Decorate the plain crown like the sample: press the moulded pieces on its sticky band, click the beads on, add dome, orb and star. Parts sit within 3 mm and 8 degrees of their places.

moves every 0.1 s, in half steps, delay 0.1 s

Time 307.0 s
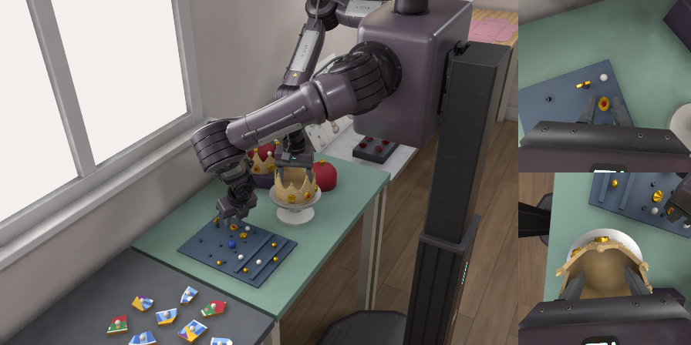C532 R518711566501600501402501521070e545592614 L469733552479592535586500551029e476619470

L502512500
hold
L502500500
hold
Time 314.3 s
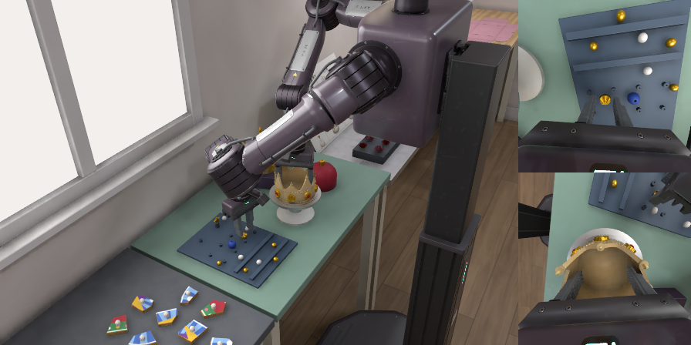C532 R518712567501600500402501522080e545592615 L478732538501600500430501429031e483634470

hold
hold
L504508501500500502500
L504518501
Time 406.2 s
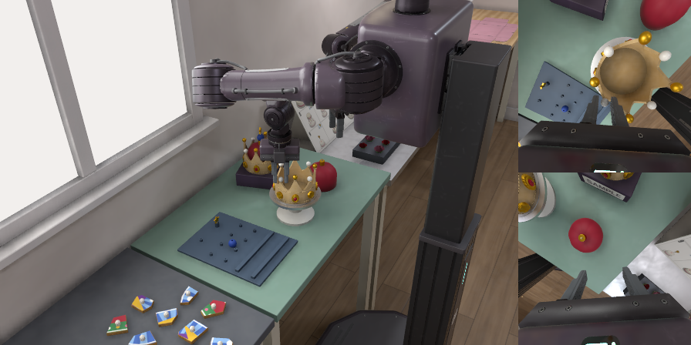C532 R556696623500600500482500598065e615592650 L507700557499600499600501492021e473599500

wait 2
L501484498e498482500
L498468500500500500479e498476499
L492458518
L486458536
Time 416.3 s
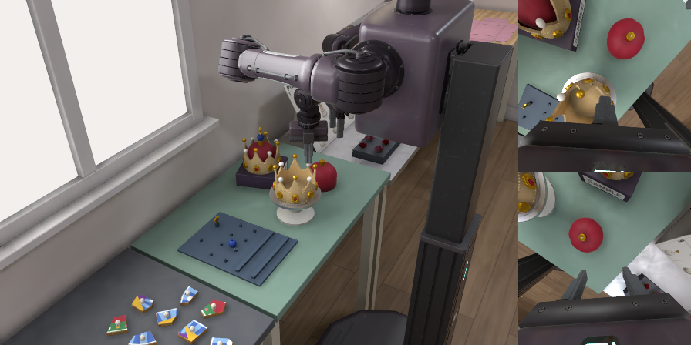C532 R556696623500600500482500598065e615592650 L529696577500600500600500492000e485595527

L499504494
L497490497
L481472507
L463460516
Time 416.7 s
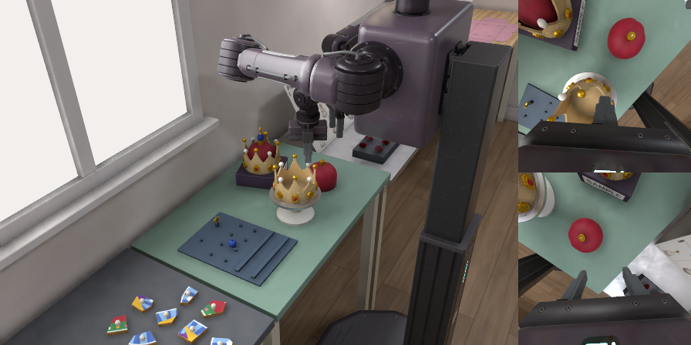C532 R556696623500600500482500598065e615592650 L527694578500600500600500492000e485593527

L456476515
L460496514
L475506508
L492508502
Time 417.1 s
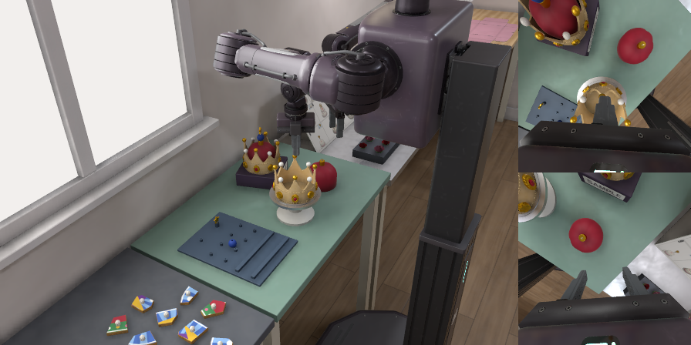C532 R556696623500600500482500598065e615592650 L519691581500600500600500492000e484591525

L501512496
L500518494
hold
L499516494
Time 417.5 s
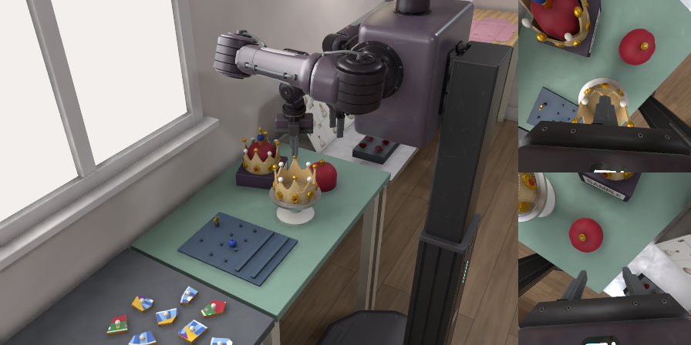C532 R557696623500600500482500598065e615592650 L519692581500600500600500492000e484591525

hold
hold
L501504496
L497492495
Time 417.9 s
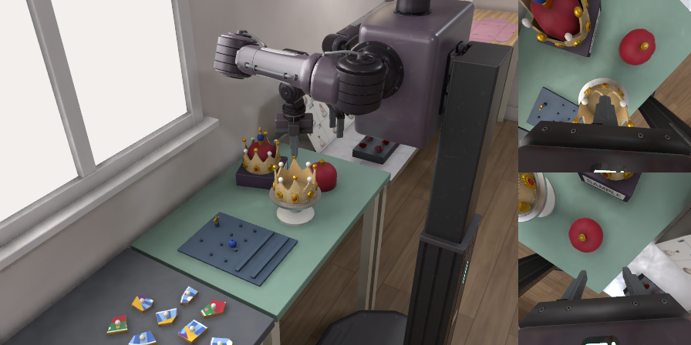C532 R556696623500600500482500598065e615592650 L519692581500600500600500492000e484591525

L477492489
L456498482
L453516479
L462530481
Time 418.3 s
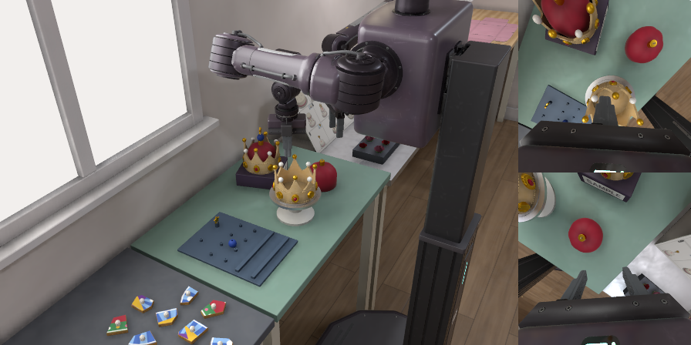C532 R556696623500600500482500598065e615592650 L511693579500600500600500492000e481591520

L479526489
L493516498
L500512498
L500518494
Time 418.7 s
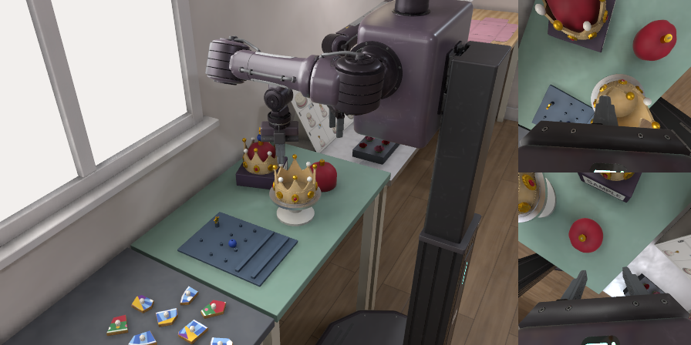C532 R557696623500600500482500598065e616592650 L508696578500600500600500492000e480593519

hold
hold
hold
R482512478 L496486493
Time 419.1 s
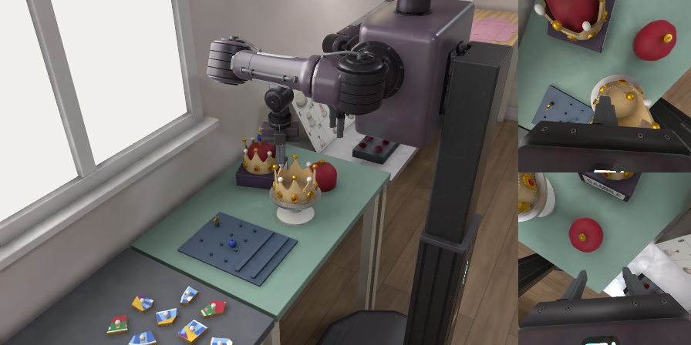C532 R557696623500600500482500598065e615592650 L508696578500600500600500492000e480593519

R465526457500500500472 L495454489498500500534
R452538440e407516499 L481426472500494500500
R448546433e399524492 L464422445500488500500
R459546444e418528488 L445456421502482500500
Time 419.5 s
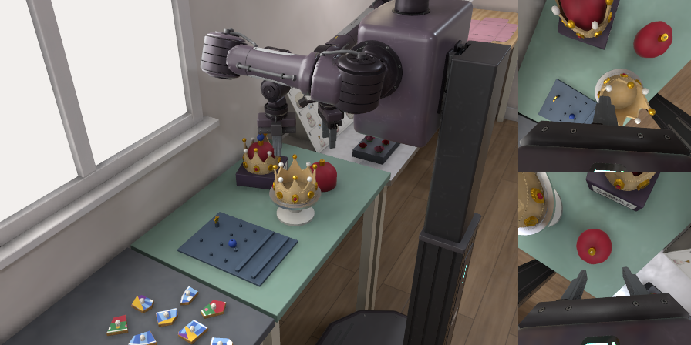C532 R545706610501600500481500598062e597596649 L502682570500600500600500498002e476585510

R477538465e450524488 L432502404500478500500
R490522484 L430536402500476500500
L432556410500474500500
L437572415500474500500
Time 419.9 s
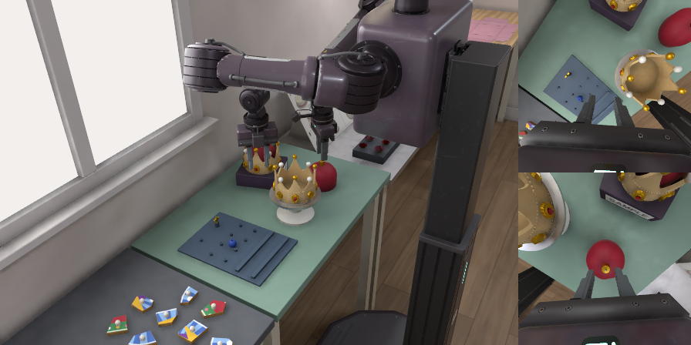C532 R543710607500600500482500598037e590600647 L486691549500600500598500518034e471587487

L441580420500474500500
L444588425498474500500
R501498498 L449594430500476500500e503540462
L456596439500480502500e506552466
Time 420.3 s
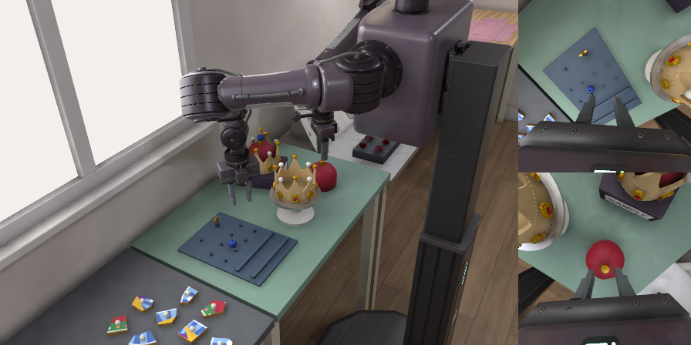C532 R543710607500600500482500598037e590600648 L475709535501600500594499534034e471596475

L463594452500484502500e507560480
L478580470500490502500
L493558487500496502500
L501528498
